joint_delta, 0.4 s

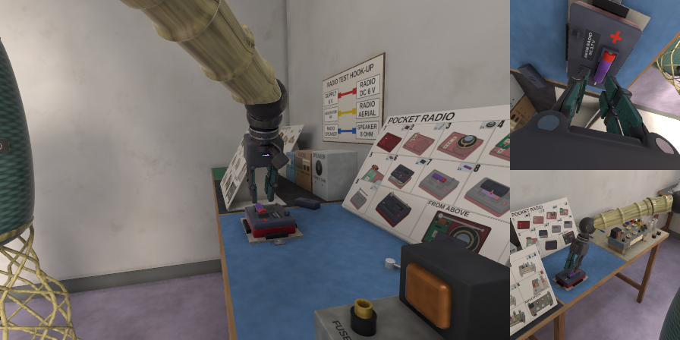R joints 101 18 71 96 -66 -53 -39, 700 175 94, -11 40 -91, -96 -29 -2, 28. Torso joints 603. Camera 755 -439 239, -11 98 -15, 99 10 -5

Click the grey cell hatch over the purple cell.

R503381501353489406382513 T499
